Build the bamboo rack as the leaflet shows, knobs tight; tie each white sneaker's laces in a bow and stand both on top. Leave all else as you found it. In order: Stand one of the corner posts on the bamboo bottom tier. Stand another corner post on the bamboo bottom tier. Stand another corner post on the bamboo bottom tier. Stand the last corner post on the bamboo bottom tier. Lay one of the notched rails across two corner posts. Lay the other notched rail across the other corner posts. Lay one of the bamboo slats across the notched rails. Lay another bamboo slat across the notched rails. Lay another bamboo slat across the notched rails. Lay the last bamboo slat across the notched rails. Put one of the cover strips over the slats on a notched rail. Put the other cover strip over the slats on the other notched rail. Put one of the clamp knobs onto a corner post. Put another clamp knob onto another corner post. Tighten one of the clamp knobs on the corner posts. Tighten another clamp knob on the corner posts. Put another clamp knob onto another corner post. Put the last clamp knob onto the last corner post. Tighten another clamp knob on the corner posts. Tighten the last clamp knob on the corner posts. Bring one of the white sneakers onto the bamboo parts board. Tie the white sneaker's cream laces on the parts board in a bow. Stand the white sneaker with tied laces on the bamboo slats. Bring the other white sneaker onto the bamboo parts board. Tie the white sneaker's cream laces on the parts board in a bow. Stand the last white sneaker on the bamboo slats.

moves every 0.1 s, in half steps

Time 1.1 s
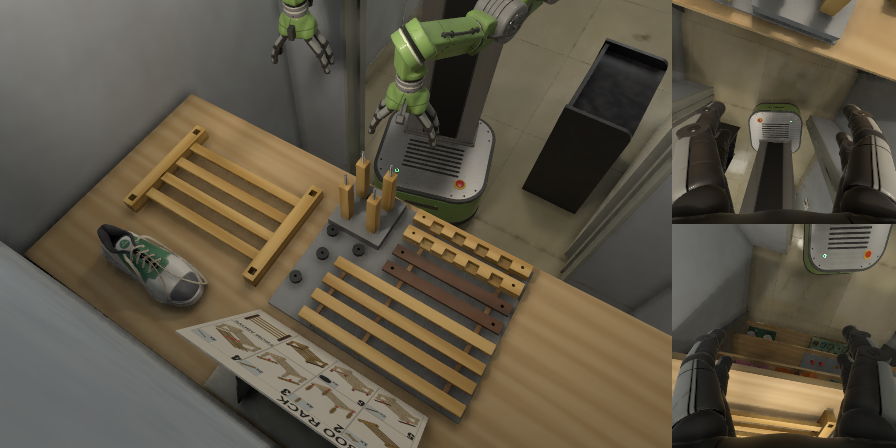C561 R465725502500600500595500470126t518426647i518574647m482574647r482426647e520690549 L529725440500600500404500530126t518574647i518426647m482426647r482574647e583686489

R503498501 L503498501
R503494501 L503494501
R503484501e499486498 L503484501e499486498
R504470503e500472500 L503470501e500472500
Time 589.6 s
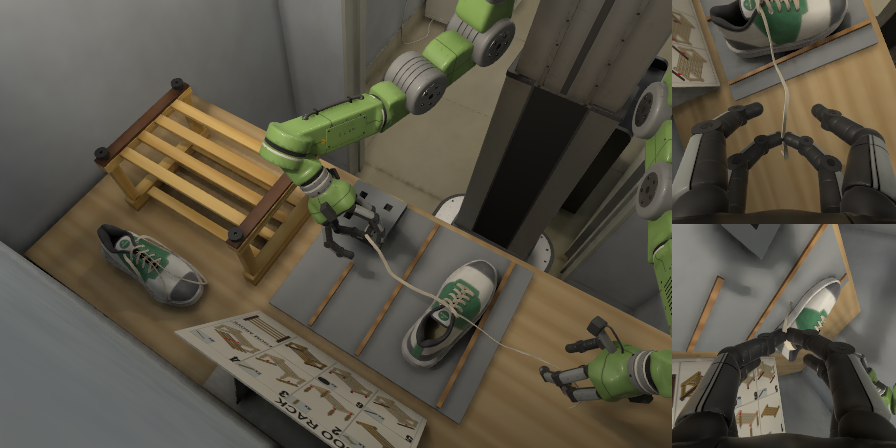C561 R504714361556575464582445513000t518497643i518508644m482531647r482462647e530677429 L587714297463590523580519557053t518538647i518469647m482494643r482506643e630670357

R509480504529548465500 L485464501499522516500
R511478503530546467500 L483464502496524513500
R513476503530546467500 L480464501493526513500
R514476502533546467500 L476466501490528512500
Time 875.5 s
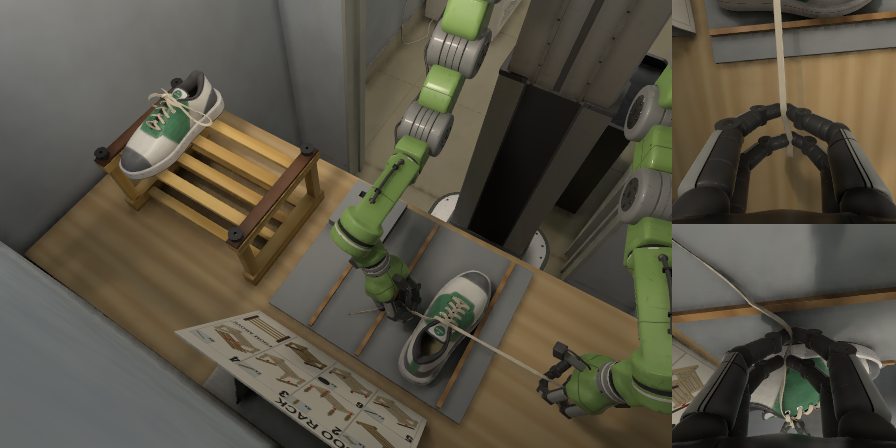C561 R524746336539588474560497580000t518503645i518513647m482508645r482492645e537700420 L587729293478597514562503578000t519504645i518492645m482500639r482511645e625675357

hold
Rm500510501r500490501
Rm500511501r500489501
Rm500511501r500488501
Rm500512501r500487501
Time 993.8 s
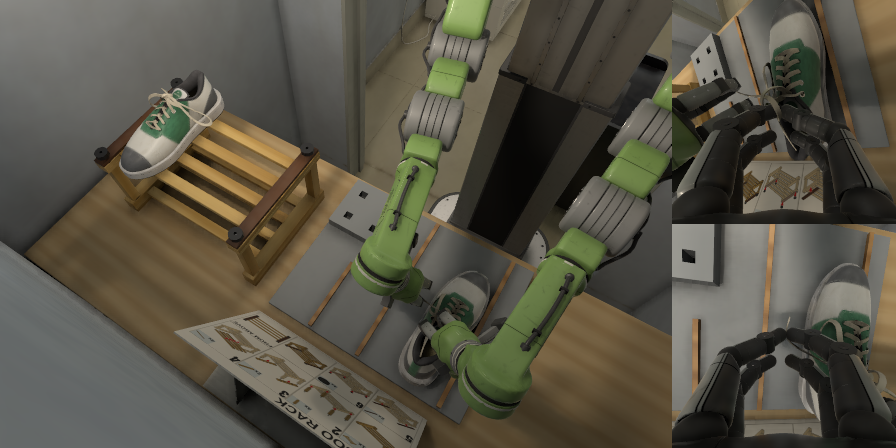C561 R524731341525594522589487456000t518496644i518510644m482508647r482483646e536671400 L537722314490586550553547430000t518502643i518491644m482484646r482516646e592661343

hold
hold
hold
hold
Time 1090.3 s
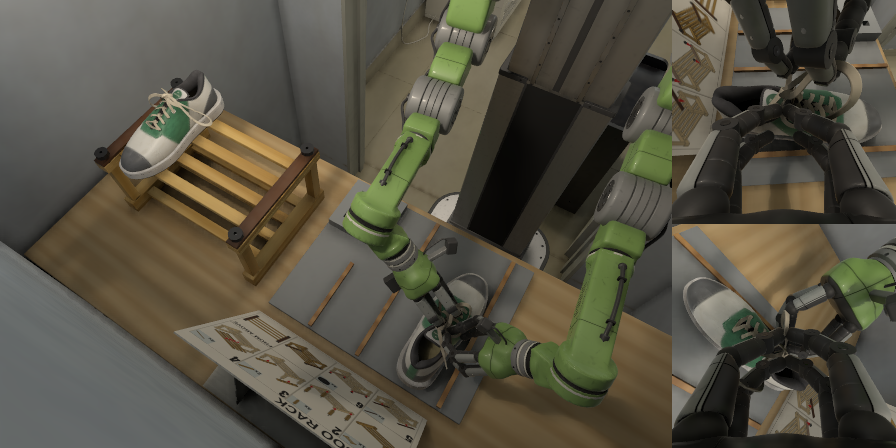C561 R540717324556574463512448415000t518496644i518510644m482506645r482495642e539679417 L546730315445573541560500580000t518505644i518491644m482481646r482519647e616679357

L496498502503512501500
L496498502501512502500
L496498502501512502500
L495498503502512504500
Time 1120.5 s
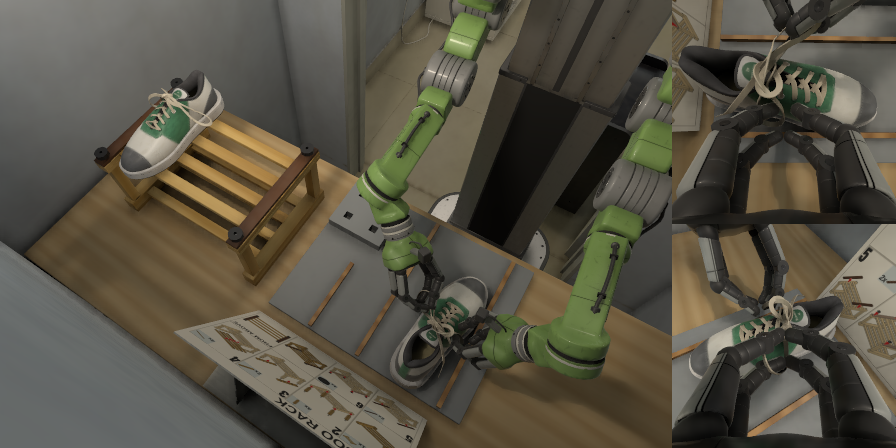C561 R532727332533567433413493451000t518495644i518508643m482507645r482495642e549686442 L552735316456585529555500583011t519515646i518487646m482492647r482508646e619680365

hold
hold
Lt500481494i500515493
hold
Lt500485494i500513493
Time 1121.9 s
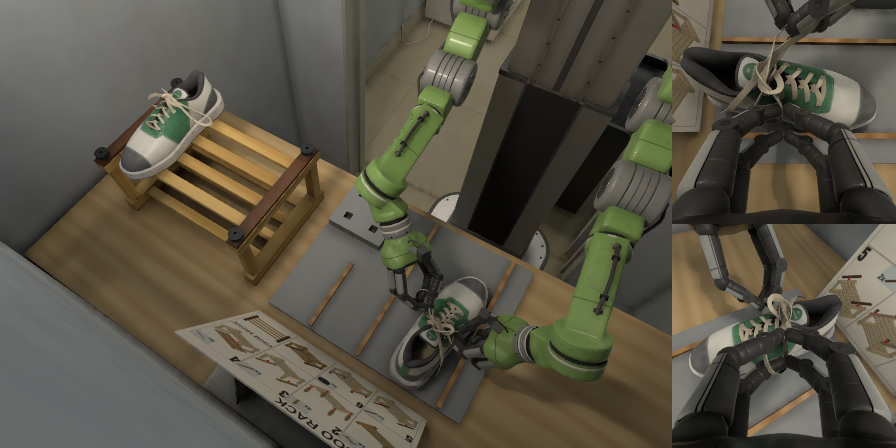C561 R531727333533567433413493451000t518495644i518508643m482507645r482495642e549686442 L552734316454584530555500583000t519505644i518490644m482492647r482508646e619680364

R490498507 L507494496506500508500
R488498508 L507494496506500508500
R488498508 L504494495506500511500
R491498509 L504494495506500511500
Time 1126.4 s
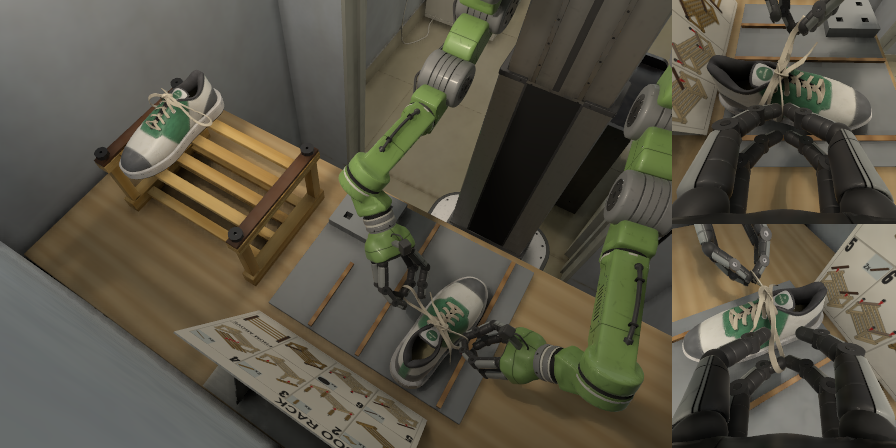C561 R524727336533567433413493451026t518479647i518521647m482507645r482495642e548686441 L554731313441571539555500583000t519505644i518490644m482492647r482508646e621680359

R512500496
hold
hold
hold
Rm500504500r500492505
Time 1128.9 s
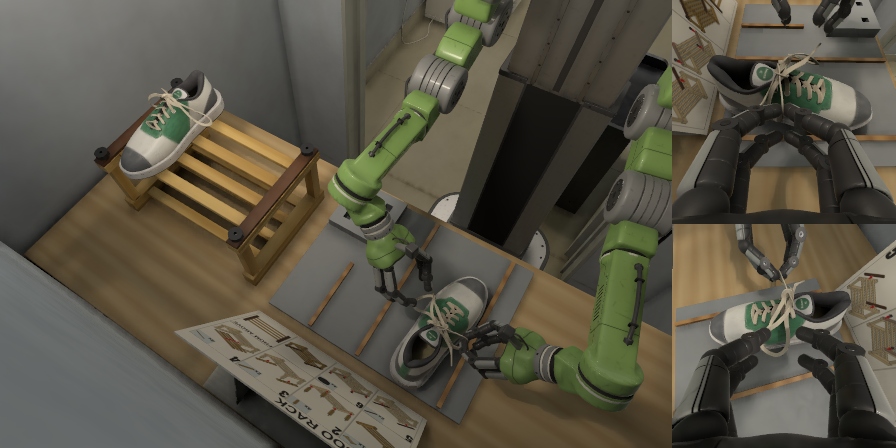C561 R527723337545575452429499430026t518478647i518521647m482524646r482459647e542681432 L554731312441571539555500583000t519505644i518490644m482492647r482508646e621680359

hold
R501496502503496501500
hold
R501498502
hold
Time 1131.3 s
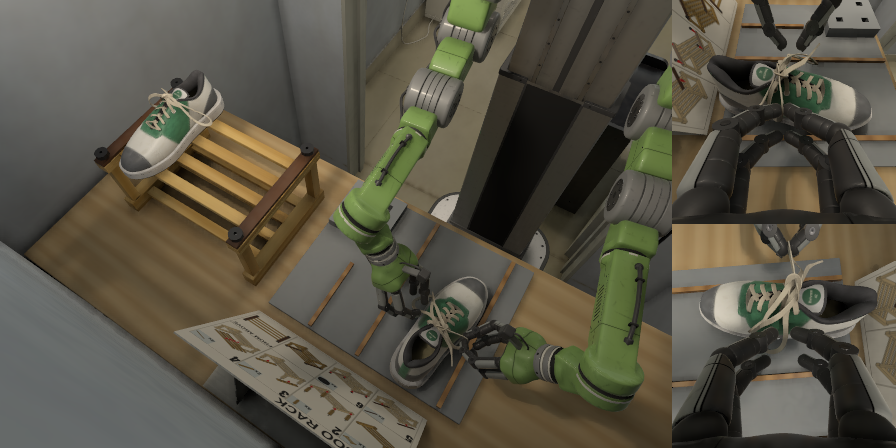C561 R527731334540587471442500419012t518487647i518515647m482524646r482475647e538678420 L554731313441571539555501583000t519505644i518490644m482492647r482508646e621680359

R511520494
R508512498
hold
R501498502
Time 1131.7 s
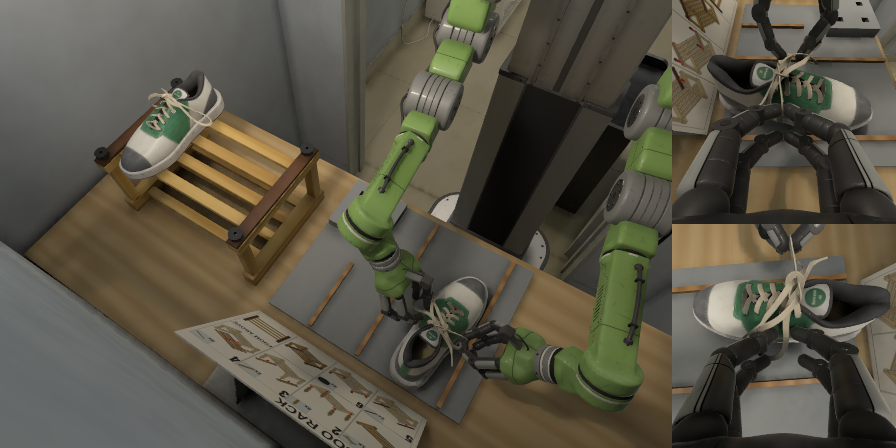C561 R529734333540587471442500419012t518487647i518515647m482524646r482475647e539679420 L554732312441571539555500583000t519505644i518490644m482492647r482508646e621680359

hold
Rt500511497i500491499
Rt500517493i500483493
hold
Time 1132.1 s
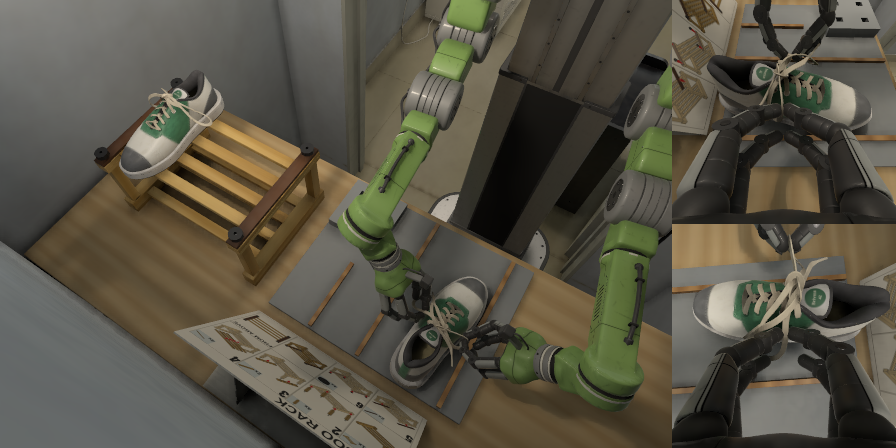C561 R529734333540587471441500419000t518494645i518510646m482524646r482475647e539679420 L554731312441571539555500583000t519505644i518490644m482492647r482508646e621680359

Rt500510495
Ri500488493
Ri500487493
hold
Ri500486493
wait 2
R497498504498502496500 L500498500500502500500
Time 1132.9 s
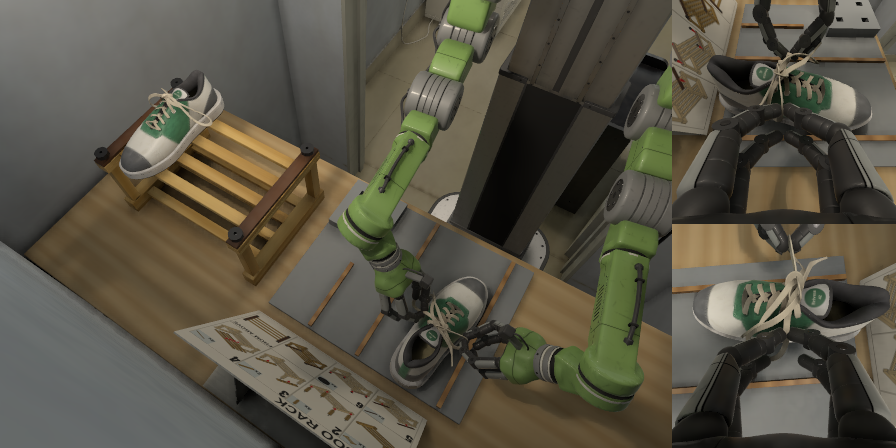C561 R529734333540587471441500419000t518496644i518510645m482524646r482475647e539679420 L554731312441571539555500583000t519505644i518490644m482492647r482508646e621680359

R496496505494502492500 L499500498
R494496505493502490500 L499500498500502500500
R492498506493502490500 L502500499500502500500
R494498505493504490500 L501498497500504500500
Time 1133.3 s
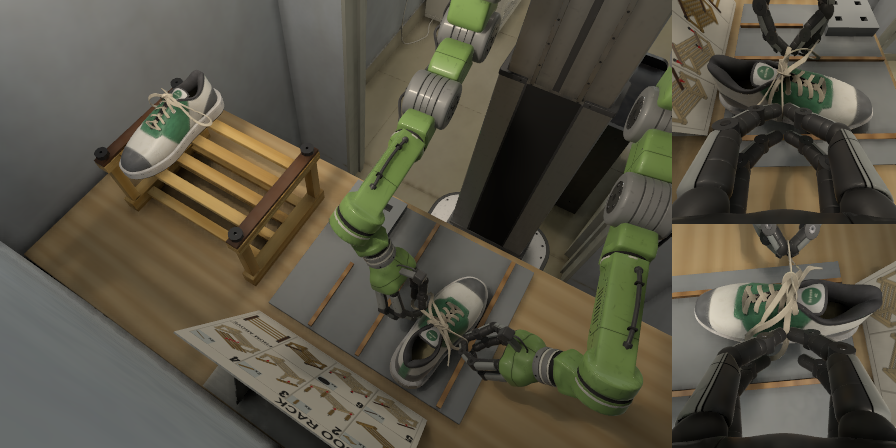C561 R528733333544583467440500420000t518496644i518510645m482524646r482475647e538680422 L554732312441571540556500583000t519505644i518490644m482492647r482508646e621679358

R494498505493504490500 L501498497
R494496505494502492500 L501500497500502500500
R494496505494502492500 L501500497500502500500
R494498505493504490500 L501498497500504500500
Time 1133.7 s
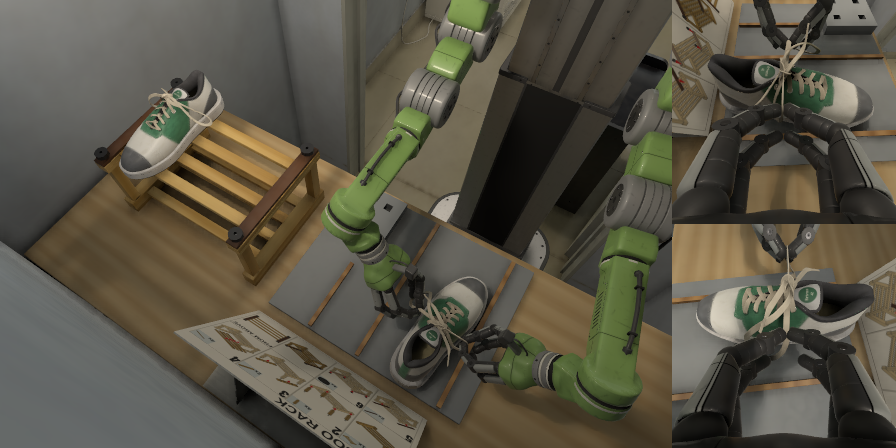C561 R526733334549578461438500421000t518496644i518510645m482524646r482475647e537681423 L554732311442571541558500581000t519505644i518490644m482492647r482508646e620679356

R495498507493504490500
R497498506 L502498499
hold
hold
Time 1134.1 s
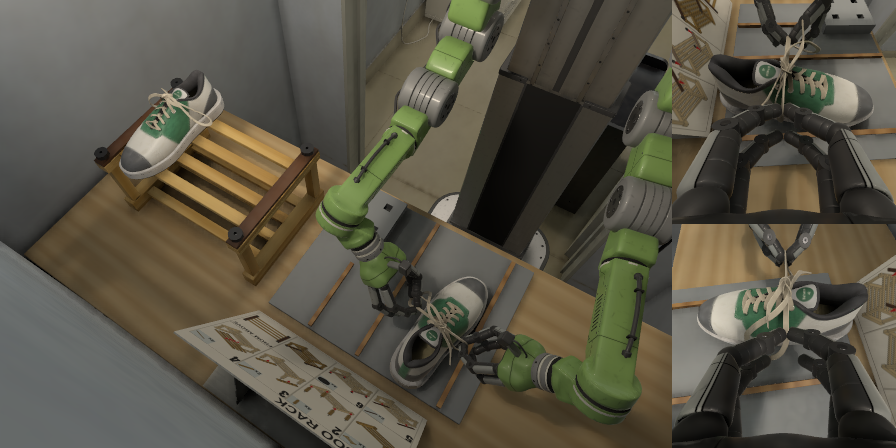C561 R525733334552574458437500422000t518496644i518510645m482524646r482475647e537682425 L554732310443571542559500580000t519505644i518490644m482492647r482508646e619678355

hold
R496500505 L506500499
R492500506 L510500497
R491500509
R489500510
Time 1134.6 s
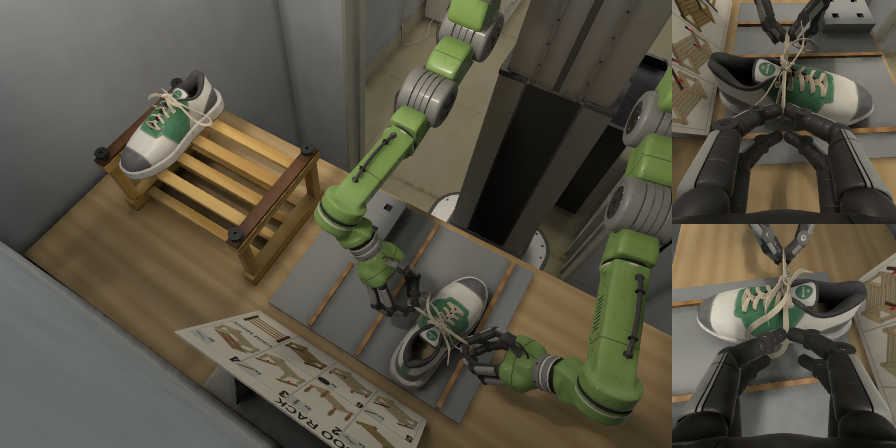C561 R525733335552574458437500422000t518496644i518510645m482524646r482475647e536682425 L554732310443571542559500580000t519505645i518491644m482492647r482508646e620678355

hold
hold
hold
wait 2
R495498507 L507498496
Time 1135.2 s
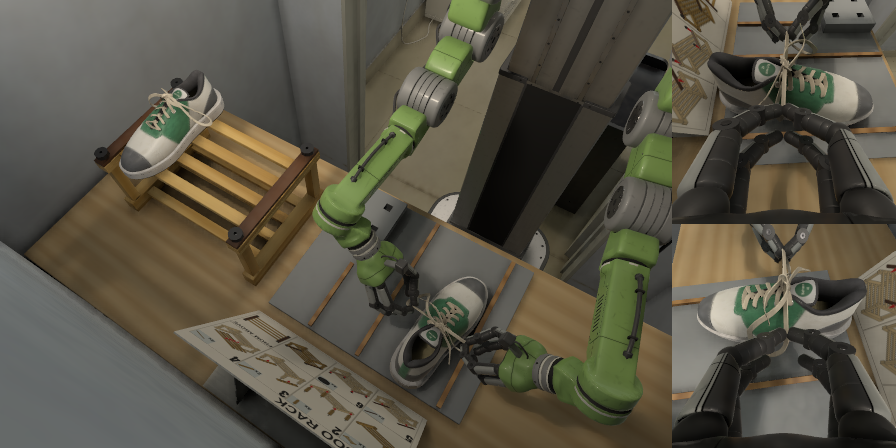C561 R524733335552574458437500422000t518496644i518510645m482524646r482475647e536682425 L554732310443571542559500580000t519504644i518491644m482492647r482508646e620678355

R491498509
L508498498
L508498498
hold
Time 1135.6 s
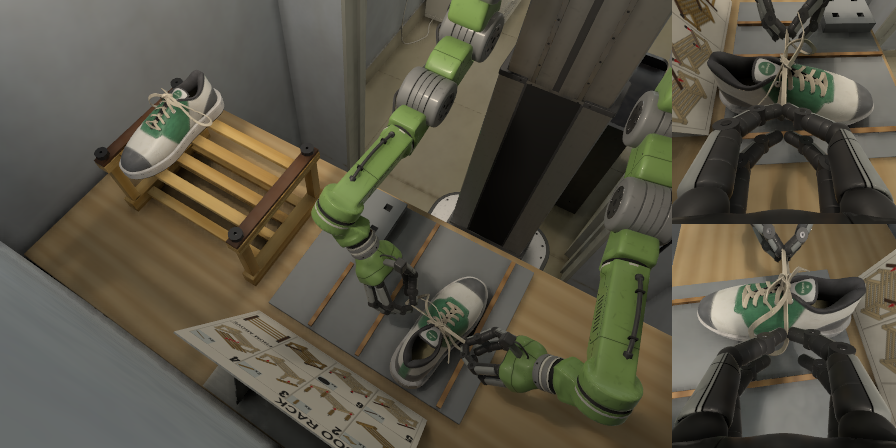C561 R523733335552574458437500422000t518496644i518511645m482524646r482475647e536682425 L554732310443571542559500580000t519504644i518491644m482492647r482508646e620678355

hold
hold
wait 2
R498500505 L504496500
R501500502 L501496502
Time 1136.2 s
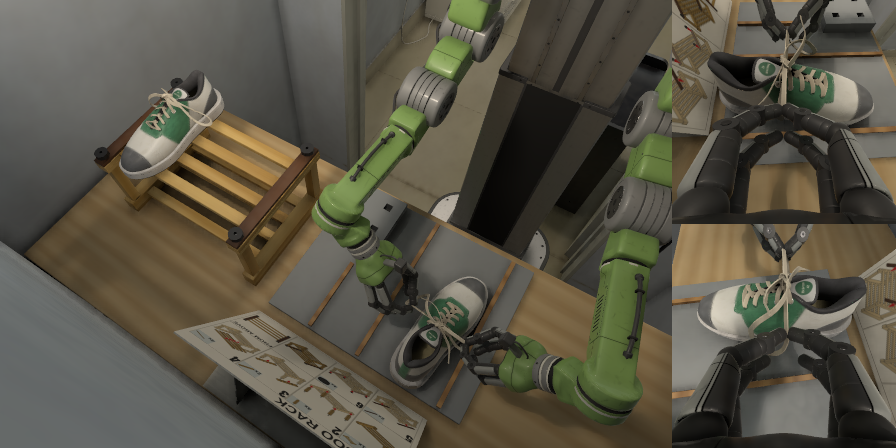C561 R524733335552575458437500422000t518496644i518511645m482524646r482475647e536682425 L554732310443571542559500580000t519504644i518491644m482492647r482508646e620678355

R503498501 L499498503
R504498500 L497498504
R504498500
hold
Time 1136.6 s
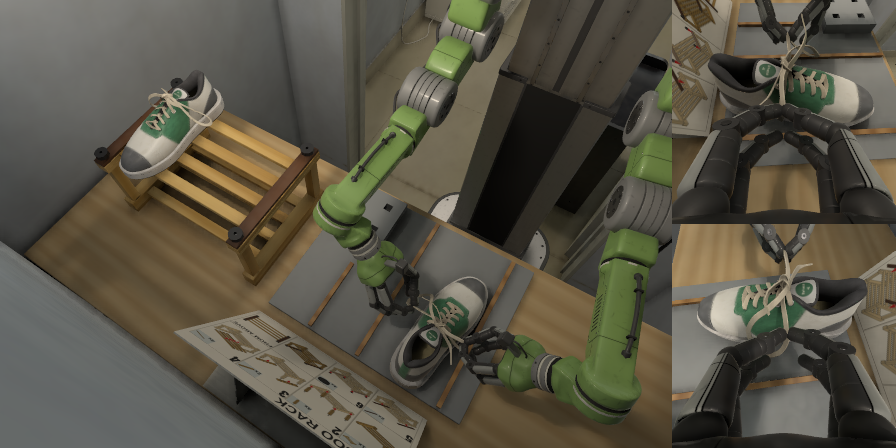C561 R524733335552575458437500422000t518496644i518511645m482524646r482475647e536682425 L554732310443571542559500580000t519503644i518491644m482492647r482508646e619678355

hold
hold
Lt499511503i500491503
Lt499520503i500487503
Lt500519502i500487502
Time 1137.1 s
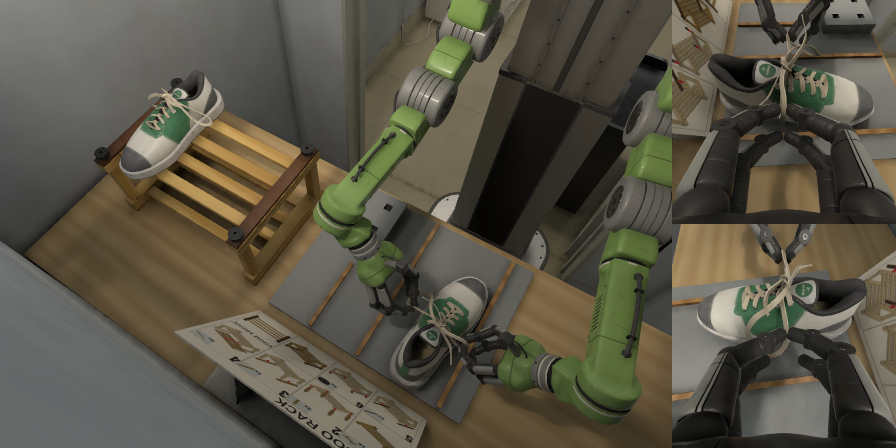C561 R524733335552575458437500422000t518496644i518511645m482524646r482475647e536682425 L554732310443571542559500580011t518513646i518486646m482492647r482508646e619678355

Lt500512501i500490501
Li500494500
hold
hold
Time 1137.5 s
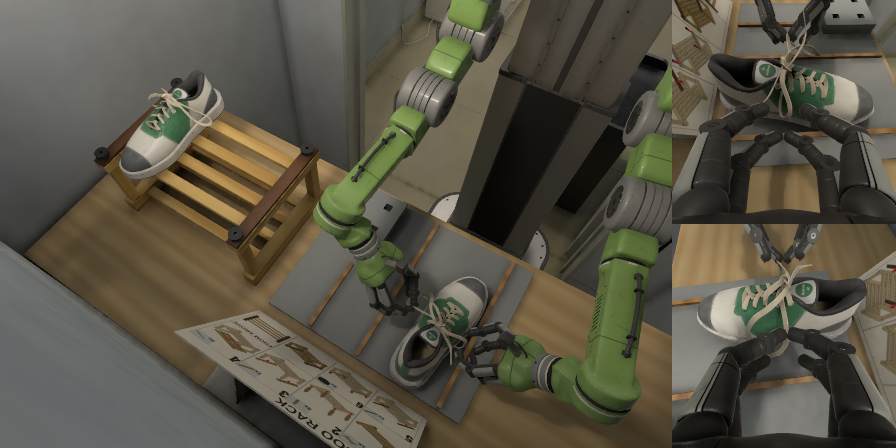C561 R524733335552575458437500422000t518496644i518511645m482524646r482475647e536682425 L554732310443571542559500580033t518525647i518476646m482492647r482508646e619678355

hold
hold
Rt500481502i500512501m500514500r500487500
hold
Rt500481503i500512502m500514500r500487500
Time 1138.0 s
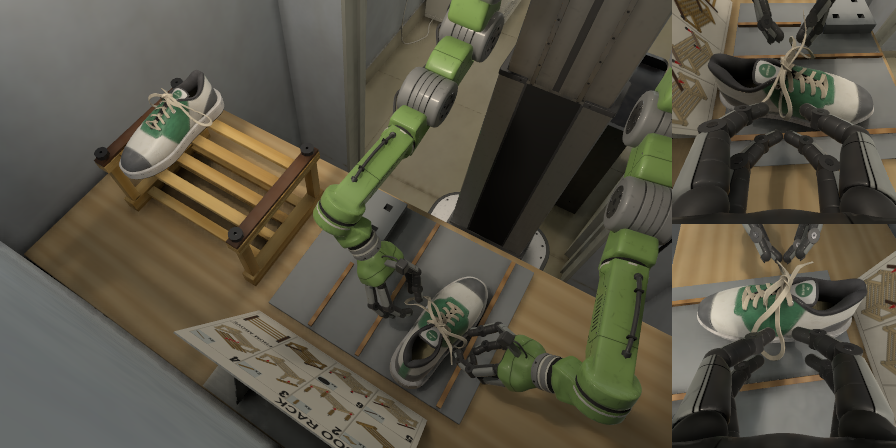C561 R524733335552575458437500422022t518480646i518519646m482535647r482465647e536682425 L554732310443571542559500580033t518525647i518475646m482492647r482508646e619678355

Ri500508501r500492500
hold
hold
hold
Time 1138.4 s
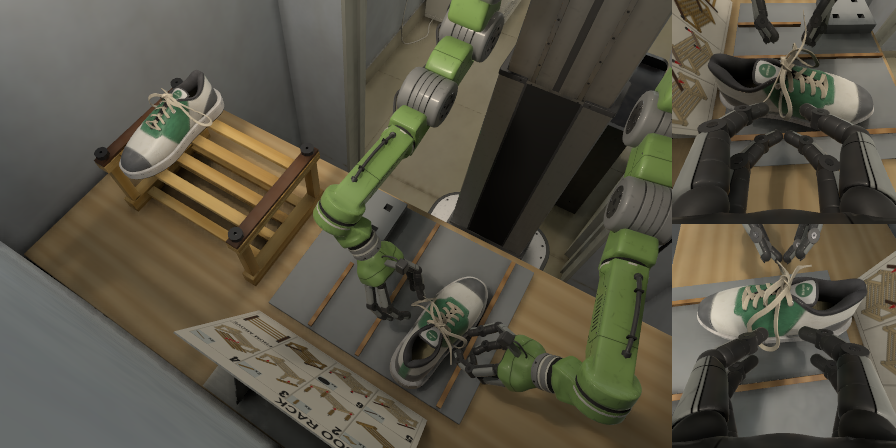C561 R524733335552575458437500422033t518475647i518524647m482540646r482460647e536682425 L554732310443571542559500580033t518525647i518475646m482492647r482508646e619678355

hold
hold
R493490508 L504488500
R482480514 L510478497
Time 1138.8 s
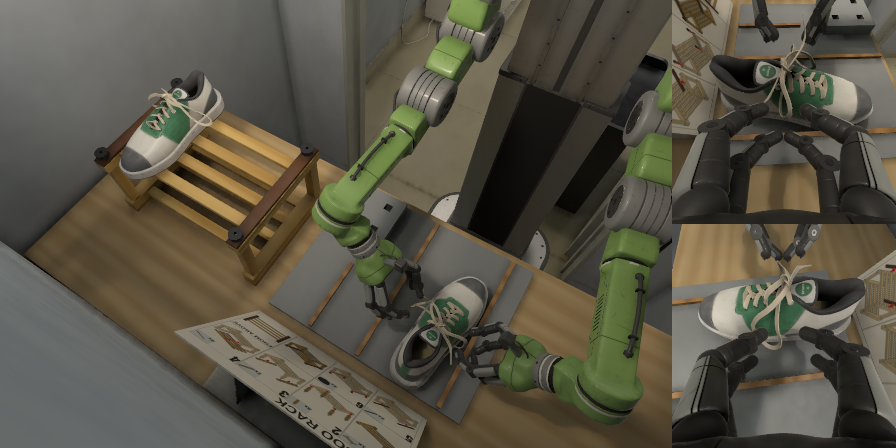C561 R523732336552575458437500422033t518475647i518525647m482540646r482460647e536681425 L554731310443571542559500580033t518525647i518475646m482492647r482508646e620678355

R481470515 L512472496
R486466512 L512472496
R493464508 L511470494
R497462504 L511470494
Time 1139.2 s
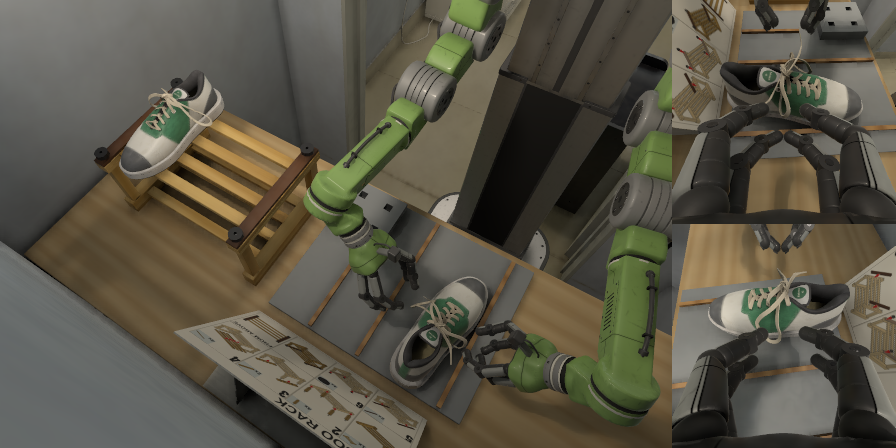C561 R520725338552574458437500422033t518475647i518525647m482540646r482459647e535679426 L556725309443571542559500581033t518525647i518475646m482492647r482508646e620675354

R499462503 L512472496
R499466503 L510474497
R499478503 L506484499
hold
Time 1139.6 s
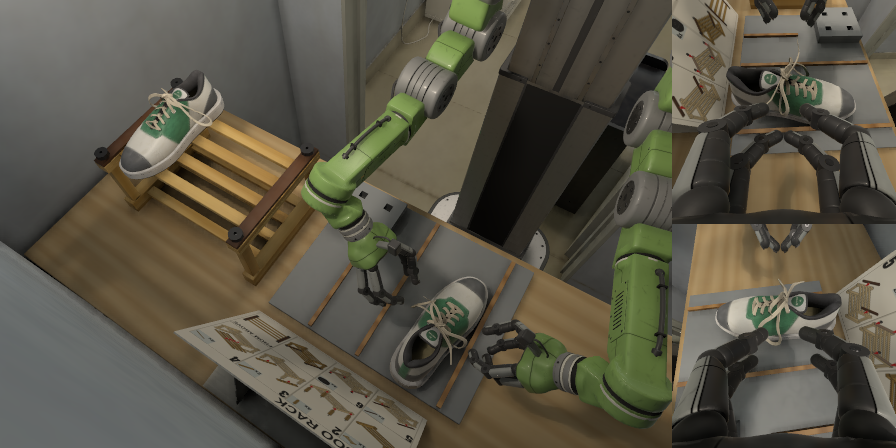C561 R520719338552575458437500422033t518475647i518525647m482540646r482459647e535676425 L558721308443571542559500581033t518525647i518475646m482492647r482508646e621673354

R501498502
hold
L501498502
R502488504 L501488502
R502474504 L502474504
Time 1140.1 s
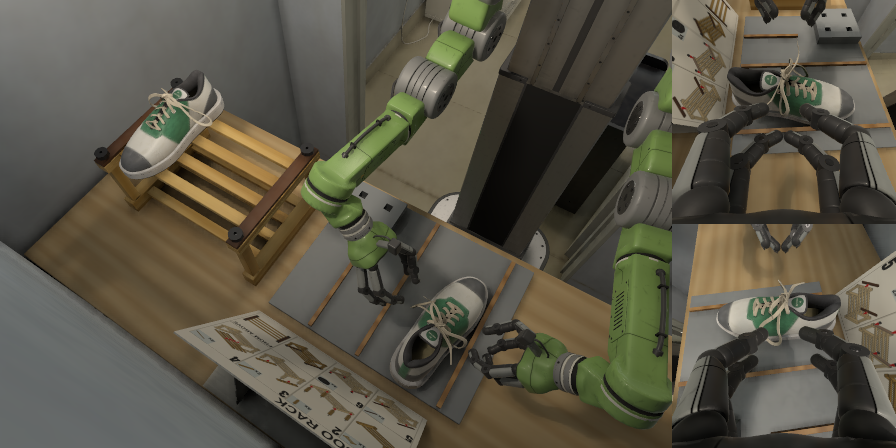C561 R520718338552575458437500422033t518475647i518525647m482540646r482459647e535676425 L558720308443571542559500580033t518525647i518475646m482492647r482508646e621672354

hold
L501494502
hold
R500500500
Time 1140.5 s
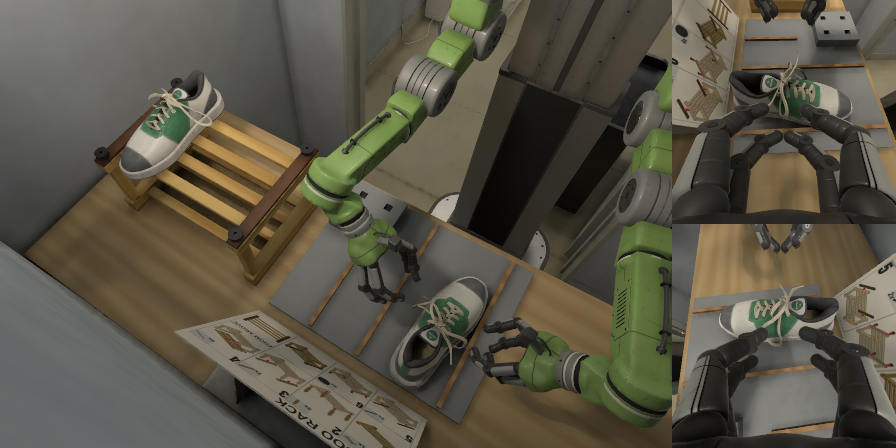C561 R520716338552575458437500422033t518475647i518525647m482540646r482459647e535675425 L558718308443571542559500580033t518525647i518475646m482492647r482508646e621671354

hold
hold
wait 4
L501498502
hold
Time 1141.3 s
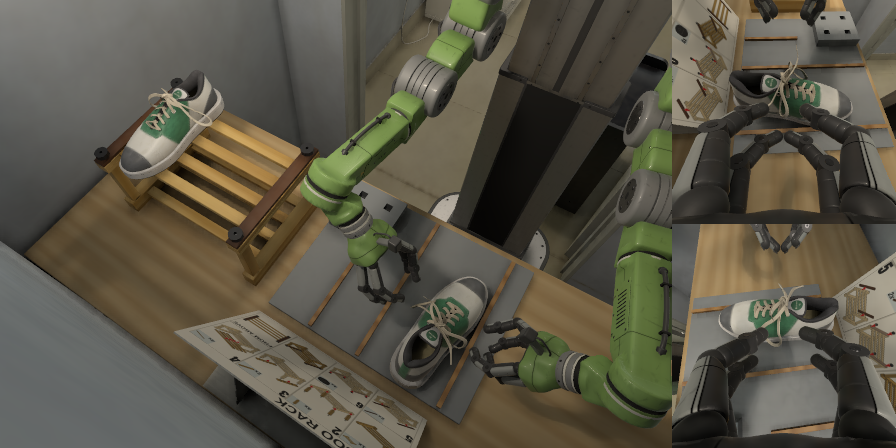C561 R520716338552575458437500422033t518475647i518525647m482540646r482459647e535675425 L558718308443571542559500580033t518525647i518475646m482492647r482508646e621671354

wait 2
Rt500498501i500502501m500502501r500498500
Rt500486504i500514504m500510502r500490502
Rt500471504i500527504m500522502r500483502
Rt500461500i500541500m500524500r500473500
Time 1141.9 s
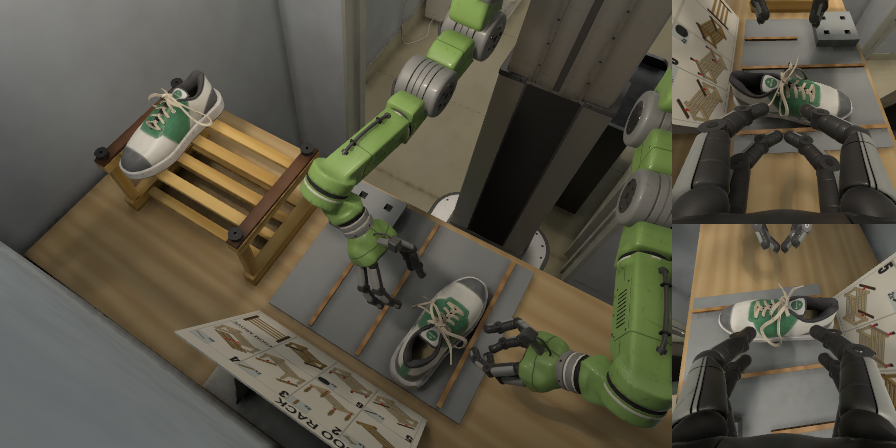C561 R520716338552575458437500422061t518461651i518537650m482551649r482450649e535675425 L558718308443571542559500580033t518525647i518475646m482492647r482508646e621671354

Rt500466496i500537496m500523498r500480499
Rr500485498
Ri500510497r500492498
hold
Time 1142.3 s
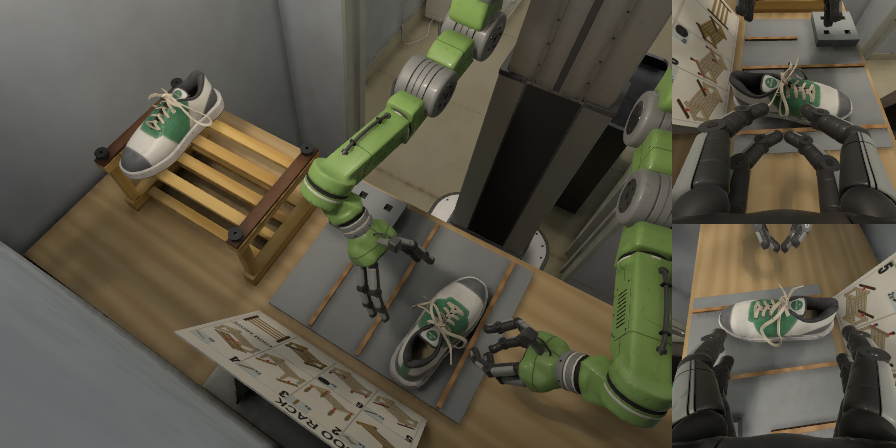C561 R520716338552575458437500422126t518427647i518573647m482573647r482427647e535675425 L558718308443571542559500580033t518525647i518475646m482492647r482508646e621671354

Rt500498500
Rt500503500i500498500m500498500r500502500
R503496494499488507500t500506500i500495500m500496500r500505500 L507498501
R505494484498476514500t500505500m500496500 L513498500500498500500
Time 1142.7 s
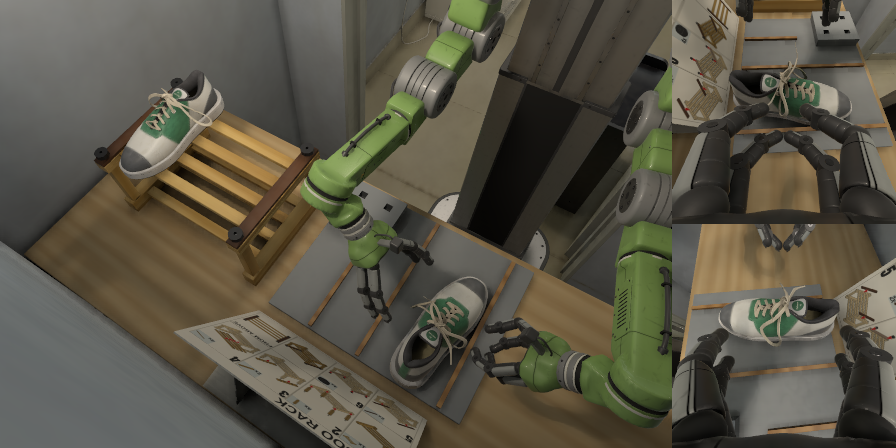C561 R520716337552575459440499420125t518430647i518571647m482571647r482429647e534674424 L558718308443571542559500580033t518525647i518475646m482492647r482508646e621671354

R509494478497470520500t500502501i500496501m500496501r500504501 L518498500
R509494478497470520500t500510503i500484504m500484504r500516504 L520498499
R509494478497470520500t500499500i500499500m500499500r500502500 L520498499500498500500
R508492480497470520500t500506501i500489502m500489502r500511502 L518498500
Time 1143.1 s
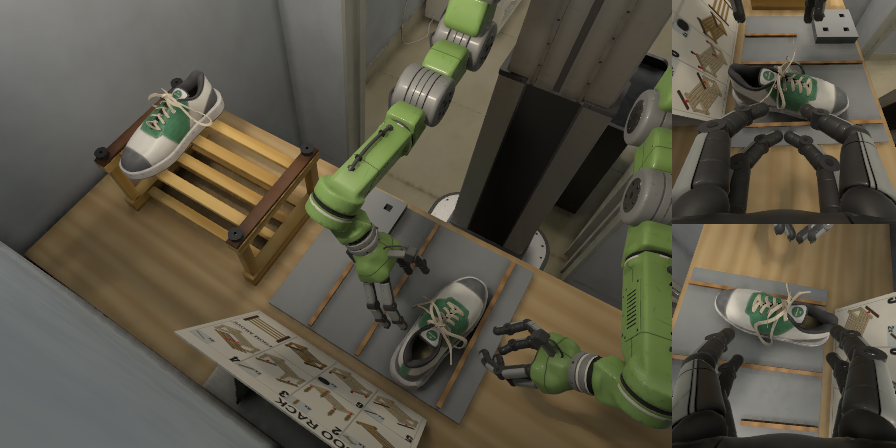C561 R521715332549582469459490409108t518437649i518560649m482561649r482440649e533672417 L562718307442571541558500581033t518525647i518475646m482492647r482508646e623671354

R508494480497468520500t500495498i500508497m500507497r500492497 L522496500500498500500
R508492480497470520500 L526496498500498500500
R510492479498470519500 L529498499500498500500
R510494479498470519500 L530498498500498500500
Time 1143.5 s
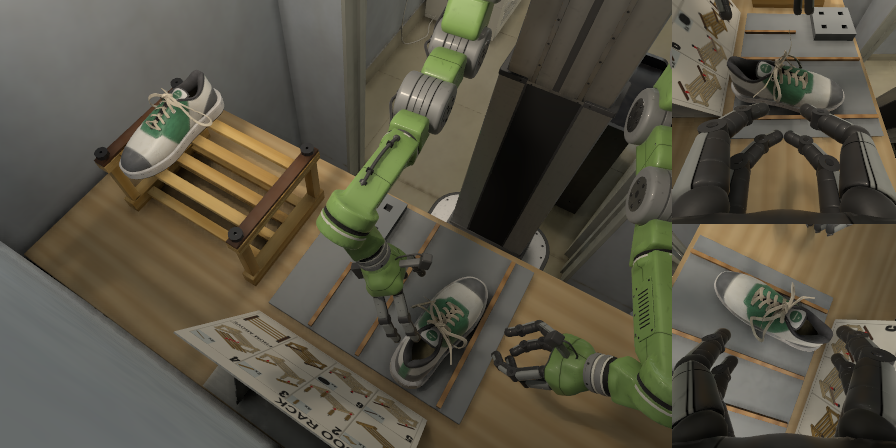C561 R523714327542588480486484402119t518432647i518567647m482567647r482433647e532669409 L568718306442571540557500582033t518525647i518475646m482492647r482508646e625671355

R507494478498468519500i500501500 L530496498500498500500
R507494478498468517500 L530498498500498500500
R508494480499468516500 L530498498500496500500
R508494480499468516500 L529496499
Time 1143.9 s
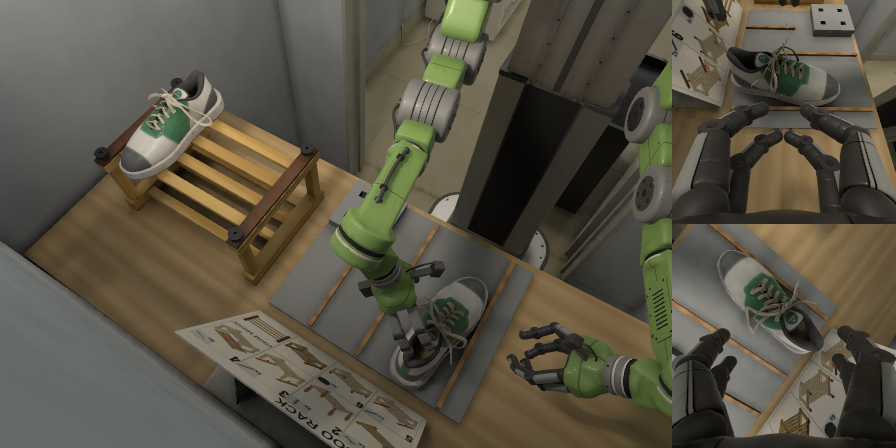C561 R524714323536593488508484402120t518432647i518568647m482568647r482432646e533665401 L573717305441570539555500584033t518525647i518475646m482492647r482508646e628670356

R510492479501466515500 L529496499500498500500
R508494480500466513500 L530498498500498500500
R508494480502466512500 L529498496500496500500
R508494480502468512500 L528498497
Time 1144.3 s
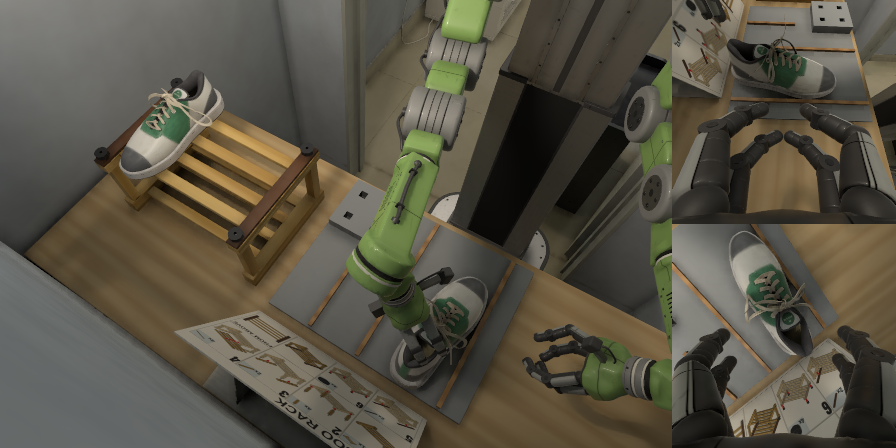C561 R526713318528596498537488408120t518432647i518568647m482568647r482432646e534661393 L580717303439570537553500585033t518525647i518475646m482492647r482508646e631670357

R510492479502468512500 L524496499
R508494480502466512500 L521496501500498500500
R508494480503466514500 L516498501
R508494480501466515500 L516498501
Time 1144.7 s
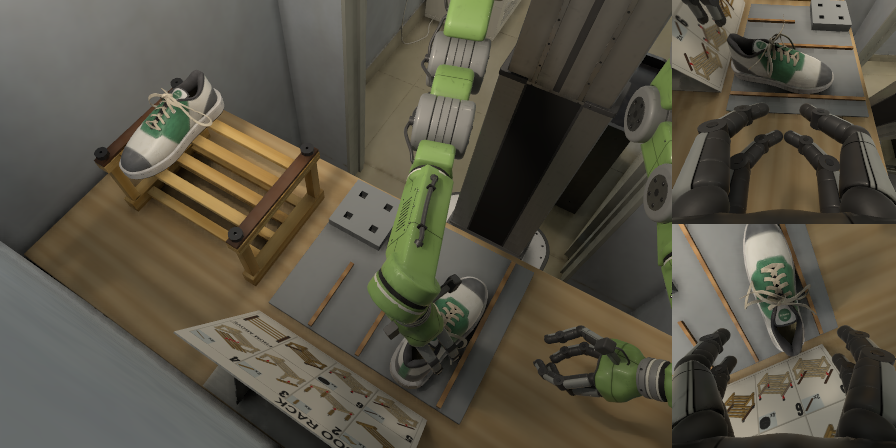C561 R527712313518598507560495420120t518432647i518568647m482568647r482432646e536657384 L584717302439570537552500586033t518525647i518475646m482492647r482508646e633669357

R508494480500466513500 L516498501499498498500
R507494483501468511500 L516496501
R504494491502480508500 L510498502
L504498503
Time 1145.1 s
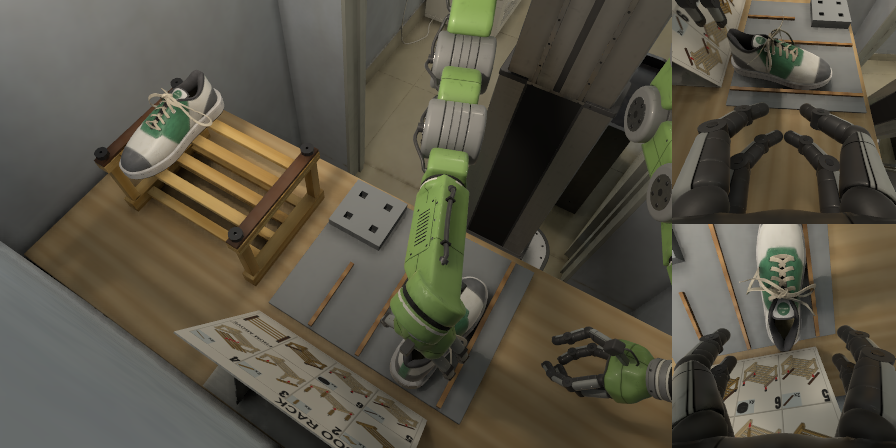C561 R528711309509599511574500433120t518432647i518568647m482568647r482432646e539653379 L587717302439571536551500586033t518525647i518475646m482492647r482508646e634669357

hold
hold
hold
hold
L497498504
